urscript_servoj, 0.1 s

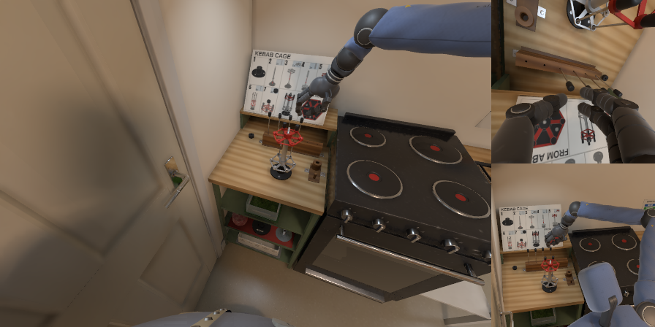R joints 112 38 -112 94 -56 13 60, 915 -145 223, 26 32 -91, -6 95 31, 19, tips 0 -22 177, 15 21 178, -15 20 178. Torso joints 657. Base. Camera 137 6 655, 69 11 -71, 15 -99 0
servoj([1.9533, 0.6589, -1.9492, 1.6383, -0.9785, 0.2338, 1.0429])
rq_move(223)
set_thumb([0.000, -0.022, 0.177])
set_index([0.015, 0.021, 0.178])
set_middle([-0.015, 0.020, 0.178])
set_torso([0.657])
set_base([0.000, 0.000, 0.0000])

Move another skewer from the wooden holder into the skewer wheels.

servoj([1.9375, 0.6573, -1.9730, 1.6471, -0.9447, 0.2102, 1.0458])
rq_move(237)
set_thumb([0.000, -0.017, 0.177])
set_index([0.015, 0.016, 0.178])
set_middle([-0.015, 0.016, 0.178])
set_base([0.000, 0.000, -0.0002])
